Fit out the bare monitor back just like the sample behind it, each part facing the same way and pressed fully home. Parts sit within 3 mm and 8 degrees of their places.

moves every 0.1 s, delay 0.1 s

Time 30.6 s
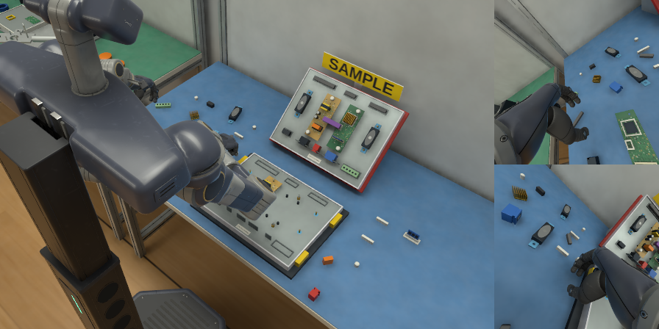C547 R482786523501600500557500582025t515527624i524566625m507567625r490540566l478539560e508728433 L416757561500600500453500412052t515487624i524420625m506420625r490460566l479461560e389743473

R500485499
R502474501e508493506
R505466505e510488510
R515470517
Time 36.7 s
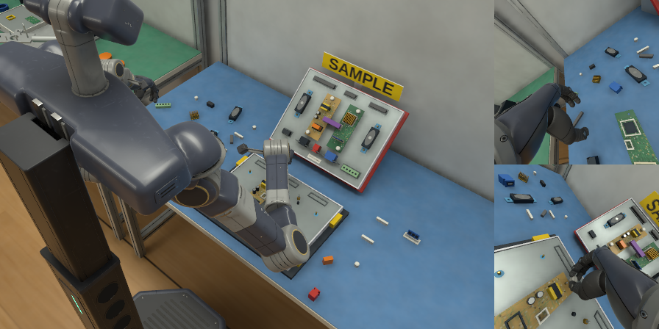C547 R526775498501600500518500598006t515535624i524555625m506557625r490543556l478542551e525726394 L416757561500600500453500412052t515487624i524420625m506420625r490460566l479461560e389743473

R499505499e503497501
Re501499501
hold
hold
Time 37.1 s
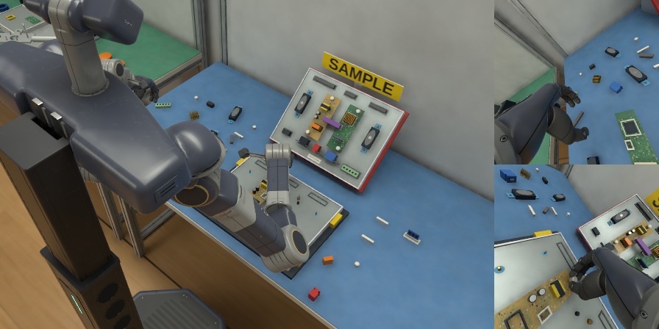C547 R526778498500600499517501599006t515535624i524555625m506557625r490543556l478542551e525726394 L416757561500600500453500412052t515487624i524420625m506420625r490460566l479461560e389743473

R500499499501500499500
R499500499
R499501499501500499500
R499502499
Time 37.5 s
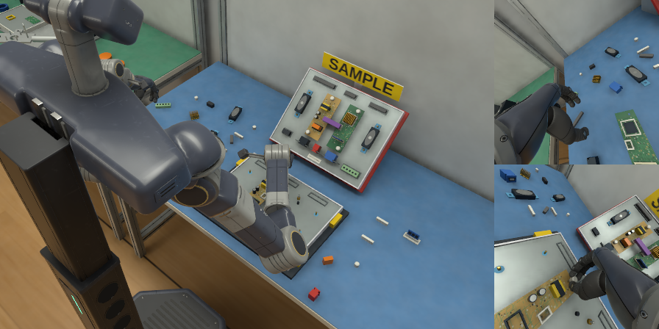C547 R525778498501600500517500599006t515535624i524555625m506557625r490543556l478542551e524727393 L416757561500600500453500412052t515487624i524420625m506420625r490460566l479461560e389743473

R499502499
R500504499
R500505499
R499505499
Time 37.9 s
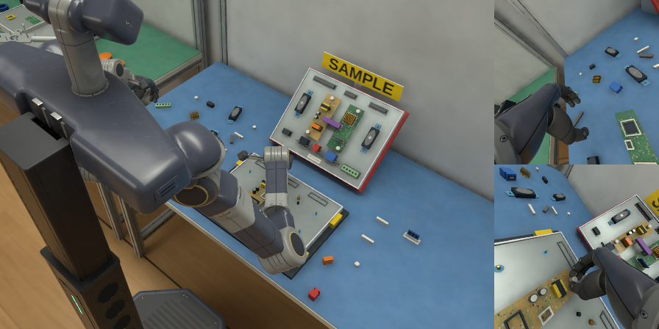C547 R525780498501600501517499599006t515535624i524555625m506557625r490543556l478542551e524727393 L416757561500600500453500412052t515487624i524420625m506420625r490460566l479461560e389743473

R499505499
R500505499
R500503499
Rm500495498
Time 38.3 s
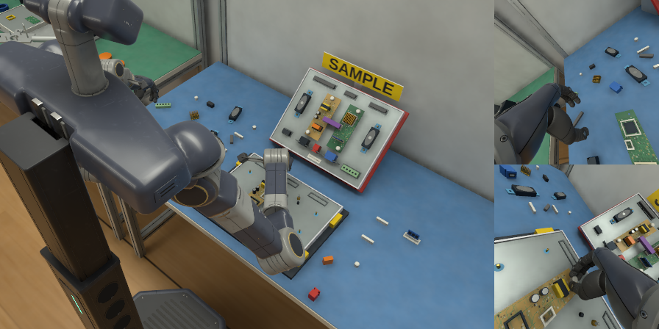C547 R525782498501600501517499599006t515535624i524555625m506556625r490543556l478542551e523728393 L416757561500600500453500412052t515487624i524420625m506420625r490460566l479461560e389743473

Rt500509497m500495497
Rt500511497i499495498m500494497
hold
Rt501511496
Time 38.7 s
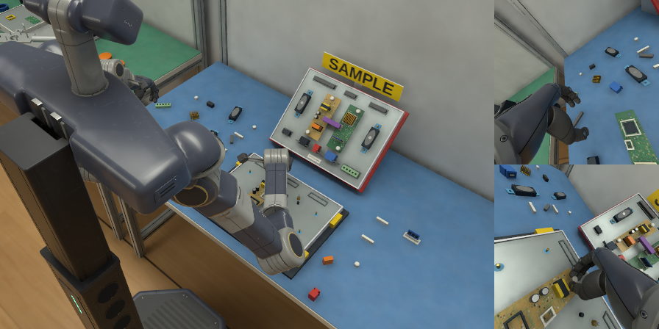C547 R525782498501600501517499599005t515535624i523555625m506556624r490543556l478542551e523728393 L416757561500600500453500412052t515487624i524420625m506420625r490460566l479461560e389743473

R499500499
R499499499t500506498i500498499m500497499
Rt500500501i500499500m500499500
Rt500498500i500501500m500501500
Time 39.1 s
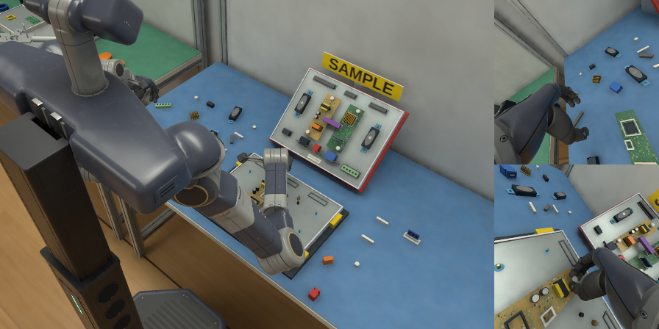C547 R525782498501600501517499599006t514535624i524555625m506556625r490543556l478542551e523728393 L416757561500600500453500412052t515487624i524420625m506420625r490460566l479461560e389743473

Rt500497500i500503500m500503500
Rt500497500i500504500m500504500
Rt500495500i500508500m500506500r500499502l500499501
Rm500505500r500498506l501497503
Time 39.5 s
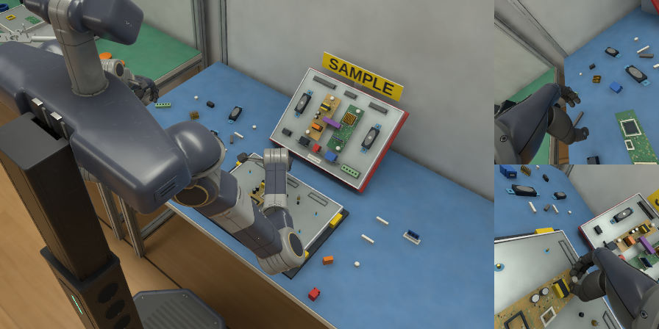C547 R525782498501600501517499599012t514532624i524558625m506560625r490543556l478542551e523728393 L416757561500600500453500412052t515487624i524420625m506420625r490460566l479461560e389743473

Rt501495500r500499504l501498505
Rr500499503
Rt502495500r500499505l500500502
Rt502495501l500500502
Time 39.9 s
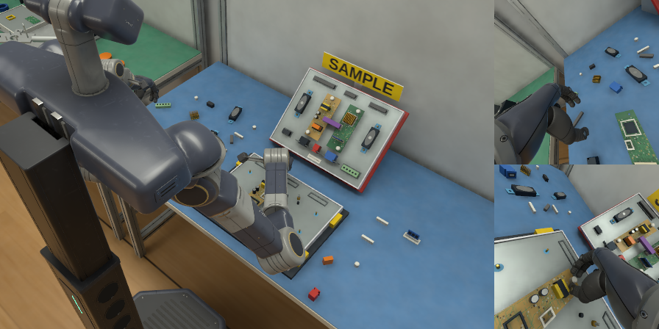C547 R525782498501600501517499599018t514531624i524564625m506564625r490541561l479539556e523728393 L416757561500600500453500412052t515487624i524420625m506420625r490460566l479461560e389743473

Rr500500504
R499500498t502494501r500500502l500500502
Rt502494501
Rr500500501l500500502
R498498498
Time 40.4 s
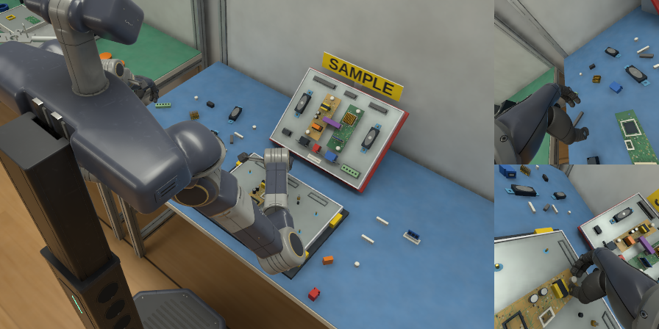C547 R526782498501600501517499599020t514529624i524564625m506564625r490540566l478539558e523728393 L416757561500600500453500412052t515487624i524420625m506420625r490460566l479461560e389743473

R498495498t503495502l501500501
R499491499
R499489499
R499491502t502500500
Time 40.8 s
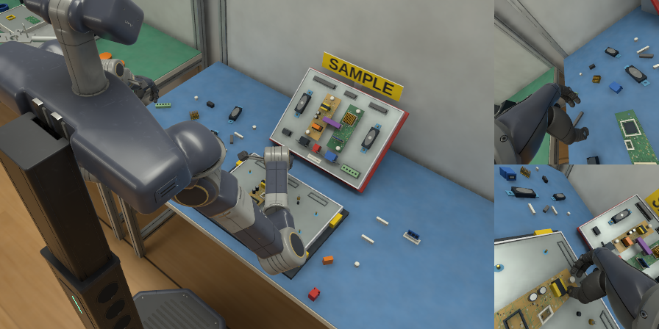C547 R526779498501600501517499599024t515525625i524564625m506564625r490540566l479539559e523727393 L416757561500600500453500412052t515487624i524420625m506420625r490460566l479461560e389743473

R501494507t502501500
R502497511t501502499
R502499512500500501500t499504499
R502500508t498504499
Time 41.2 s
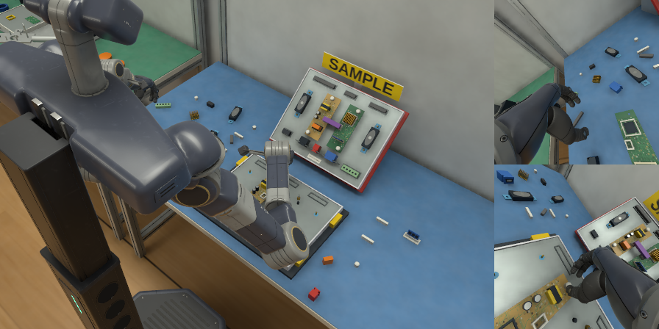C547 R526777501501600500517500599023t517526625i524564625m506564625r490540566l479539559e525726396 L416757561500600500453500412052t515487624i524420625m506420625r490460566l479461560e389743473

R501502503500500500500
R500503500e503498502
R499505499
R500506498
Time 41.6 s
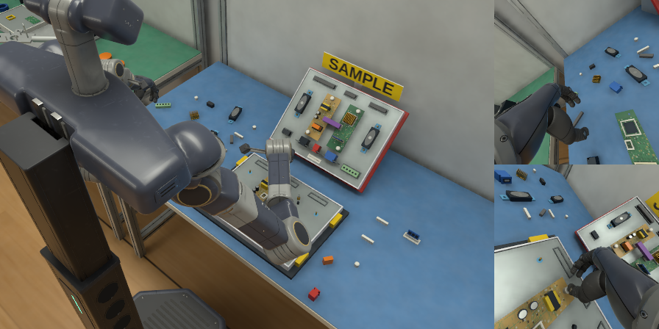C547 R526778503500600500517500599020t515529624i524564625m506564625r490540566l479539559e527725399 L416757561500600500453500412052t515487624i524420625m506420625r490460566l479461560e389743473

R500508498
R500510499
R500511499
Rt499499501
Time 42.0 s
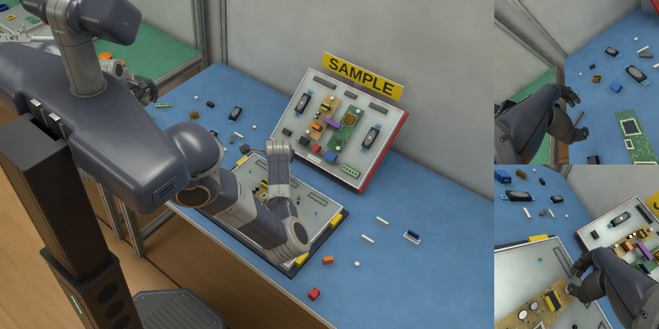C547 R526779503500600501517499599019t515530624i524564625m506564625r490540566l479539559e527725399 L415757561500600500453500412052t515487624i524420625m506420625r490460566l479461560e389743473

R500512498
R500509498
R500506498
R500502498t499498501
R500498498
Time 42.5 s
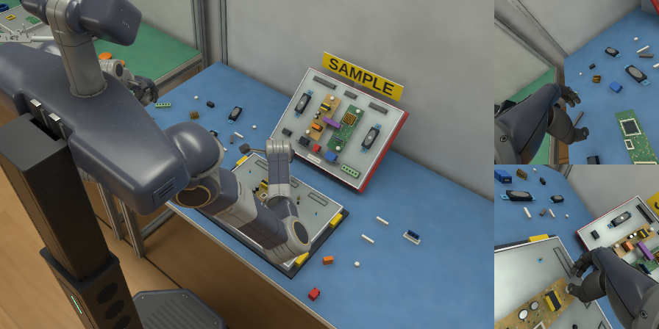C547 R526779503500600500517500599019t515530624i524564625m506564625r490540566l479539559e527725399 L416757561500600500453500412052t515487624i524420625m506420625r490460566l479461560e389743473

R500497498t499497501
hold
Rt501500500
Rt501501499
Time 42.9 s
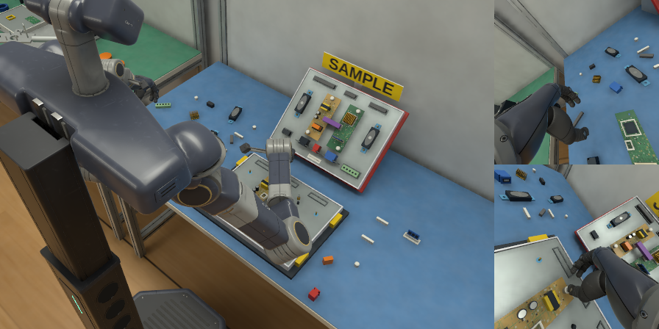C547 R527778503500600500517500599021t514528625i524564625m506564625r490540566l479539559e527725399 L416757561500600500453500412052t515487624i524420625m506420625r490460566l479461560e389743473

Rt501502499
R500498499
R500494499
R499491499
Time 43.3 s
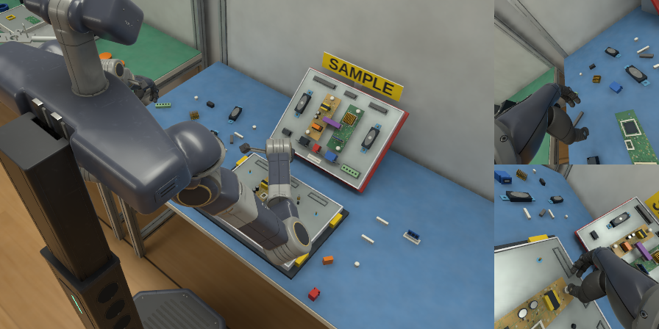C547 R526777503500600500517500599020t515529624i524564625m506564625r490540566l479539559e527725399 L416757561500600500453500412052t515487624i524420625m506420625r490460566l479461560e389743473

R499490499
R500493499
R500500500
R500505500
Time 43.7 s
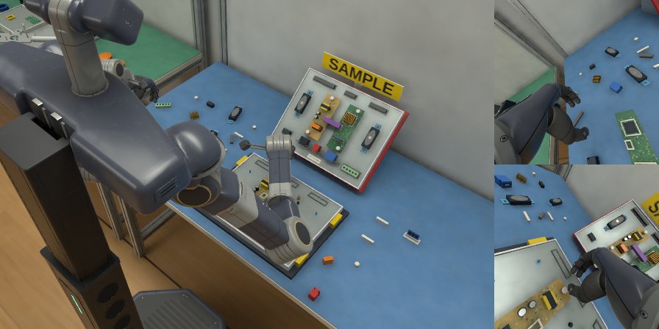C547 R526774503500600500517500599020t515529624i524564625m506564625r490540566l479539559e527725398 L416757561500600500453500412052t515487624i524420625m506420625r490460566l479461560e389743473

R500508499
R499508499
R499505499
R499505499
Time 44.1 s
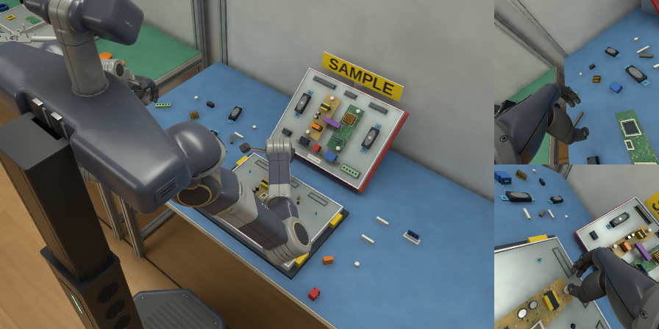C547 R526778503500600500517500599020t515529624i524564625m506564625r490540566l479539559e526725399 L416757561500600500453500412052t515487624i524420625m506420625r490460566l479461560e389743473

R500507499
R500508499
R500511498
R500514499t499499501e499501501
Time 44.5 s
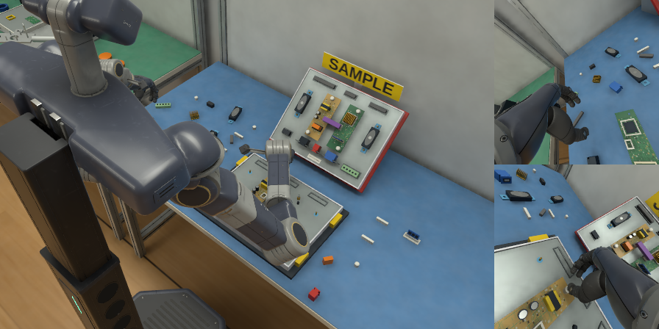C547 R526779503500600501517499599019t516530624i524564625m506564625r490540566l479539559e526726399 L415757561500600500453500412052t515487624i524420625m506420625r490460566l479461560e389743473

R500515499t499498501e499501501
R501516498
R501516498
R501514498
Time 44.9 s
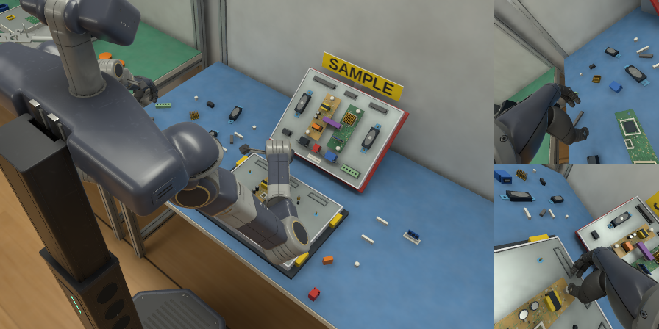C547 R526779503500600500517500599019t515530624i524564625m506564625r490540566l479539559e527725399 L415757561500600500453501412052t515487624i524420625m506420625r490460566l479461560e389743473

R501509498t500498502
R501504498
R500499498t500497502
R500497498
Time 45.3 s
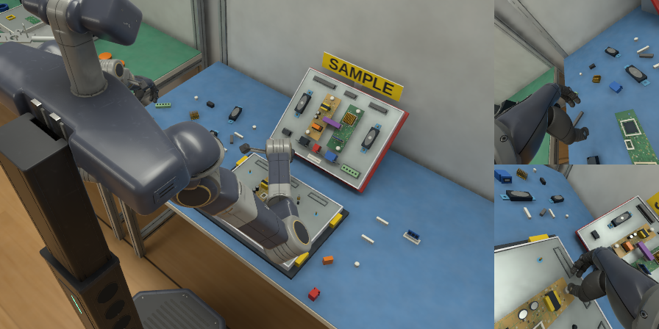C547 R526778503500600499517501599019t515530625i524564625m506564625r490540566l479539559e527725399 L416758561500600500453500412052t515487624i524420625m506420625r490460566l479461560e389743473

hold
Rt499499500
Rt500500499
Rt500501499
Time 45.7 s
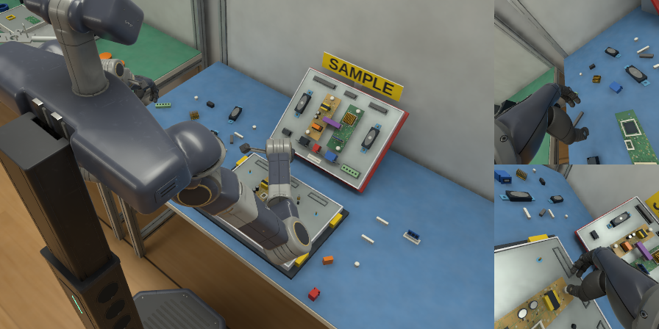C547 R526778503500600500517500599021t515528626i524564625m506564625r490540566l479539559e527725399 L416757561500600500453500412052t515487624i524420625m506420625r490460566l479461560e389743473

R499501499
R500504499
R500506499
R500508499
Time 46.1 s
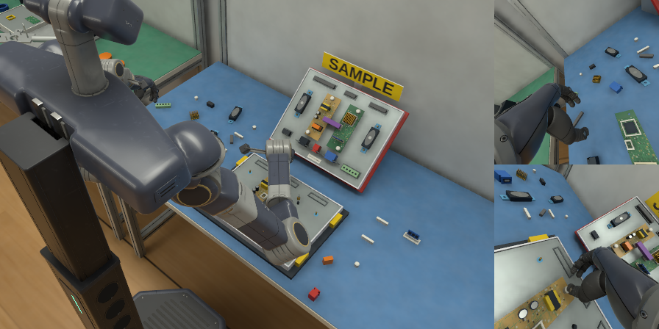C547 R526778503500600500517500599020t516529625i524564625m506564625r490540566l479539559e526725398 L416757561500600500453500412052t515487624i524420625m506420625r490460566l479461560e389743473

R500509499t499500500
R500511499
hold
hold
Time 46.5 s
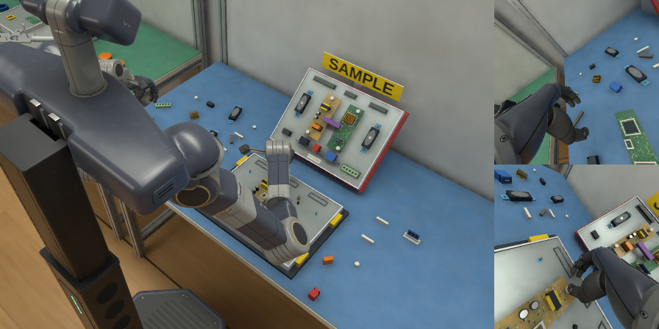C547 R526779503500600500517500599020t515529624i524564625m506564625r490540566l479539559e526725399 L415757561500600500453500412052t515487624i524420625m506420625r490460566l479461560e389743473

R501511499
hold
hold
hold
R500505498 L507500502500502500500
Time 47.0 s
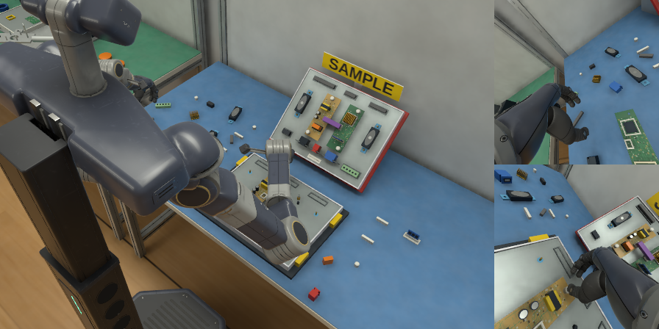C547 R526779503500600500517500599020t515529624i524564625m506564625r490540566l479539559e526725399 L415757561500600500453500412052t515487624i524420625m506420625r490460566l479461560e389743473

R500497498t501498500i500503500m500503500 L515500504500505500500
R501481498t501497501e506495497 L525500507500510500500
R502464496501502500500e510490496 L533499509500514500500
R506457486500504500500t500499500e509491490 L536498509500517500500
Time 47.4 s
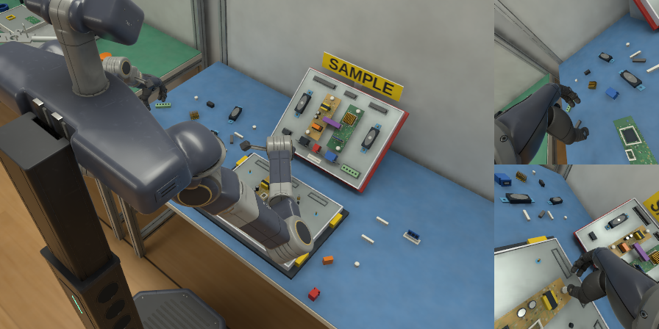C547 R527773503500600500517500599024t515527625i524566625m506566625r490540566l479539559e528725399 L424758564500600500443500418052t515487624i524420625m506420625r490460566l479461560e387742477

R512459476500507500500e506493483 L537498508501518500500
R518471466500510500500e499498473 L535499507501518499500
R522484458500512500500e491502467 L532499506500518499500
R524494454500513500500 L528499504500519499500
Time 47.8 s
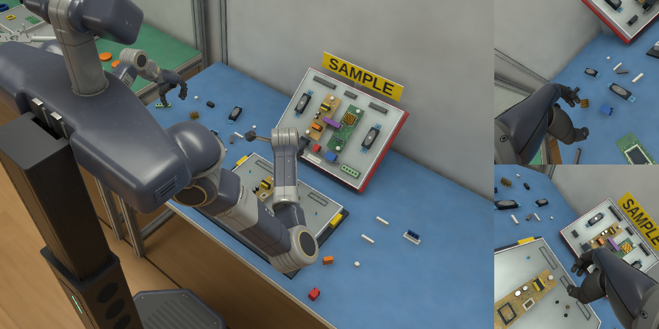C547 R533758491500600500529500596025t515527624i524567625m506567625r490540566l479539559e529722391 L440757568500600500423500436052t515487624i524420625m506420625r490460566l479461560e383738491

R525498454500513500500 L524499502501519499500
R525500454499513500500 L519500501501518500500
R525500453499513500500e481501469 L516500500500518500500
R524500454499513500500e481499471 L512500497500519499500
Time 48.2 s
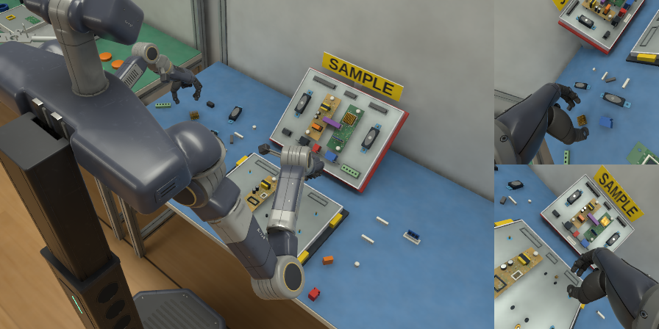C547 R545757471500600501548499588025t515527624i524567625m506567625r490540566l479539559e521725374 L450757570499600500408500461052t515487624i524420625m506420625r490460566l479461560e384733502

R525500454499513500500e480499474 L509499495500519499500
R525500454500514500500e480499477 L505499494500518500500
R524500454500514500500 L501500493500518500500
R523500456499512500500 L497500491500518499500
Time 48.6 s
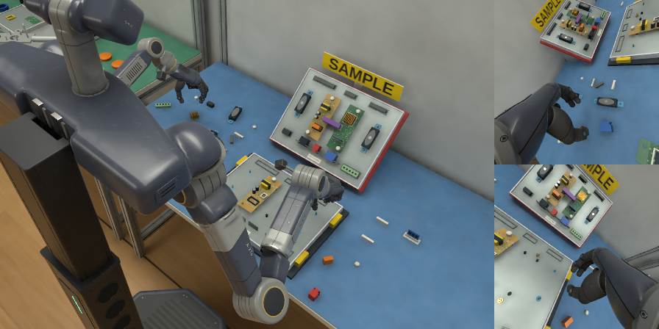C547 R557757451501600501566499576025t515527624i524567625m506567625r490540566l479539559e511725362 L454757568500600500401500489052t515487624i524420625m506420625r490460566l479461560e384729509

R521500460499511500500 L494499489500518500500
R518500467500510500500 L490499487500519500500
R514500474500508500500 L487500485500519500500
R509499483499505500500 L482503484500518500500
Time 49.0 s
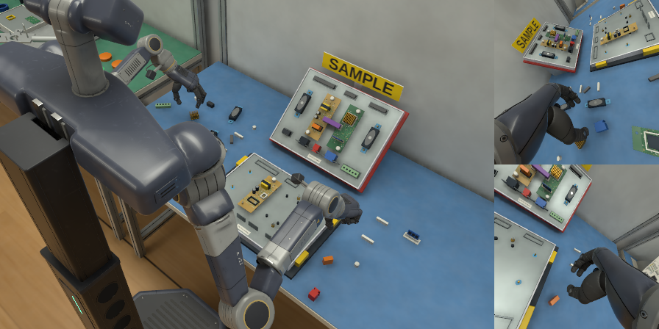C547 R566758435500600501577499564025t515527624i524567625m506567625r490540566l479539559e504724355 L451757563500600500402500518052t515487624i524420625m506420625r490460566l479461560e383727511

R505499490500503500500 L479505482500518500500
R502499495 L475509480499519500500
L472514479499519500500e488503490
R499500499 L468522477500518500500e487506485
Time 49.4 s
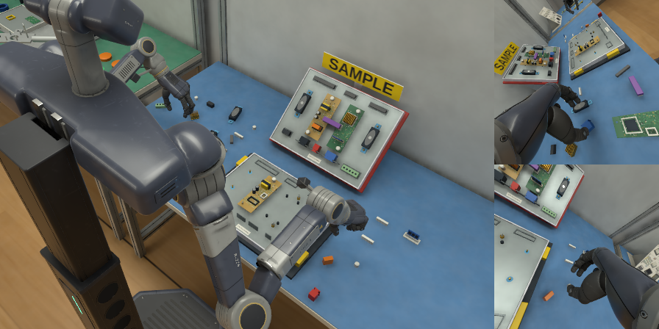C547 R568757431500600501579499561025t515527624i524567625m506567625r490540566l479539559e502724354 L441761554500600500411500545052t515487624i524420625m506420625r490460566l479461560e380728509

L467528476500517501500e489509481
L470534479500514501500e492509481
L475537484500511500500
L484534489499507500500
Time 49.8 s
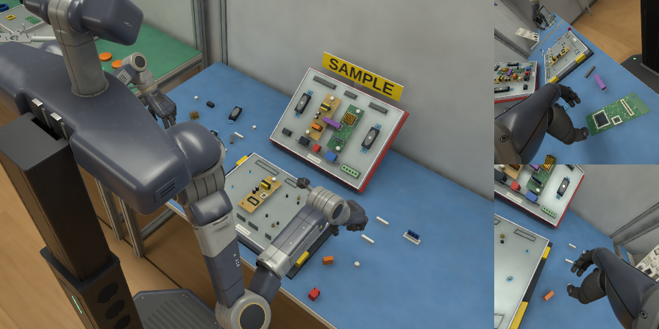C547 R568757431500600500579500561025t515527624i524567625m506567625r490540566l479539559e502724354 L428774545500600501424500565052t515487624i524420625m506420625r490460566l479461560e375732500

L491528494499504501500
L496520497
L499512499
L499505499
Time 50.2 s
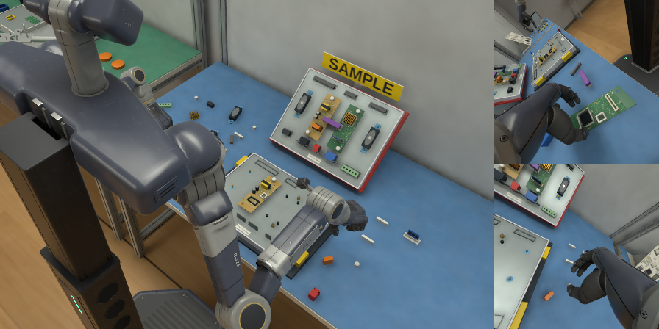C547 R568757431500600500579500561025t515527624i524567625m506567625r490540566l479539559e502724354 L425785542500600500428500569052t515487624i524420625m506420625r490460566l479461560e375734496

L499501499
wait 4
R499500500
hold
hold
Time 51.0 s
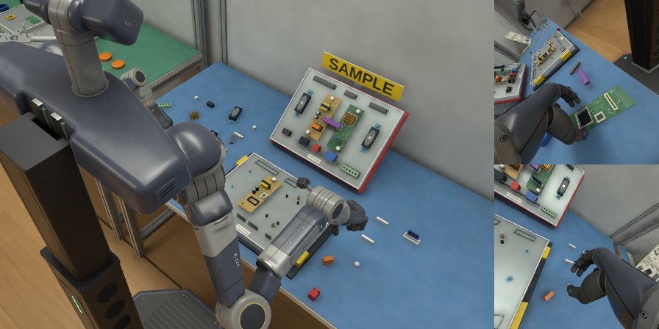C547 R568758432500600500579500561025t515527624i524567625m506567625r490540566l479539559e502724354 L425786542500600500428500569052t515487624i524420625m506420625r490460566l479461560e376734496

hold
L500503500
L500506500
L499510500
L499512500
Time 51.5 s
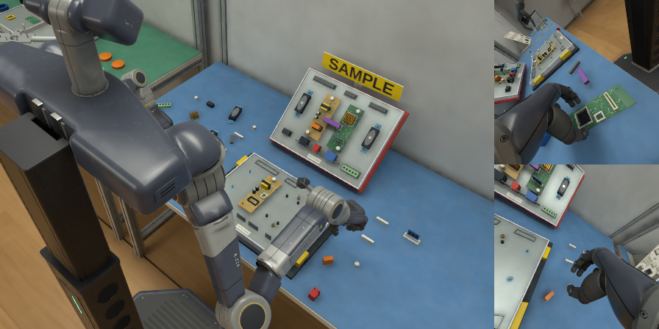C547 R568758432500600500579500561025t515527624i524567625m506567625r490540566l479539559e502724354 L425788543500600500428500569052t515487624i524420625m506420625r490460566l479461560e376734496

L500511499
L500508499
hold
hold
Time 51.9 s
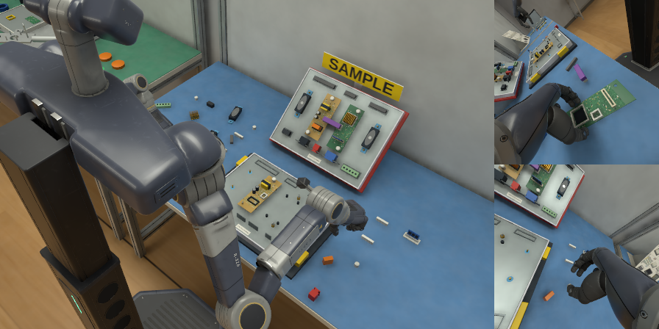C547 R568758432500600500579500561025t515527624i524567625m506567625r490540566l479539559e502724354 L425792543500600500428500569052t515487624i524420625m506420625r490460566l479461560e377734496

Lt500495500i500504500m501504500
Lt500494500i500505500
Lm500505500
Lt500495500i500505500m500505500
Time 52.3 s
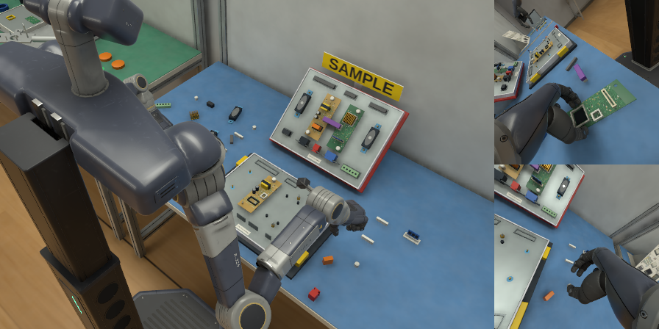C547 R568758432500600500579500561025t515527624i524567625m506567625r490540566l479539559e502724354 L425792543500600500428500569047t515485624i524423625m507423625r490460566l479461560e377734496

Lt500495500i500505500m500505500
Li500505500m500505500
Lt500496500i500505500m500505500
Lt500501500i500505500m499500500
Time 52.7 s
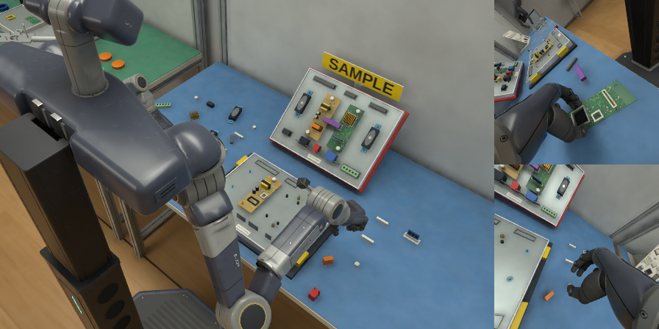C547 R568758431500600500579500561025t515527624i524567625m506567625r490540566l479539559e502724354 L425792542500600500428500569040t515482625i524428625m507426625r490460566l479461560e377734496

Lt500497500i500502500m500502500
Lt501490499i499504499m500505499r500500498l500500498
Lt501483497i499507498m500508498r500500497l500500497
L498502500t501481496i499509498m500509497l501500497
Lr500500497l501500497
Li499509498r500500497
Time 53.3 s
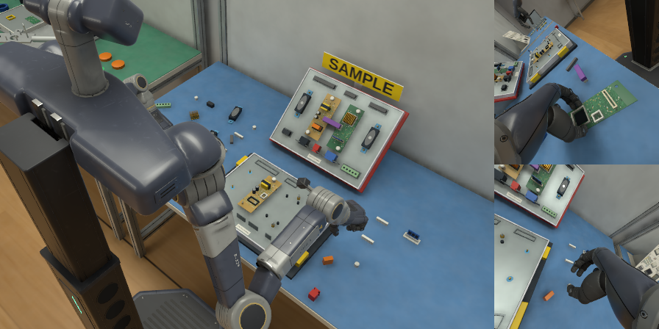C547 R568758432500600500579500561025t515527624i524567625m506567625r490540566l479539559e502724354 L425792542500600500428500569039t515482625i524429626m506426626r490460564l479461557e377734496

Ll500500498
Lr500500497l500500498
hold
L499501500r500499497l500499498
L499496500
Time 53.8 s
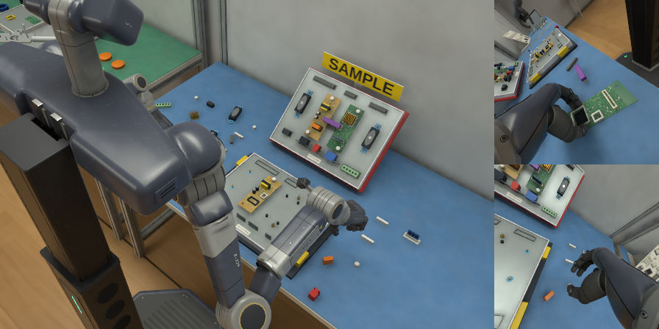C547 R568758432500600500579500561025t515527624i524567625m506567625r490540566l479539559e502724354 L425792543500600500427500569039t515482625i524429626m506426625r490460560l479461554e377734496

L499487500
L500472499r500499498l500499498
R499499499 L504461498
L516458494e499496507
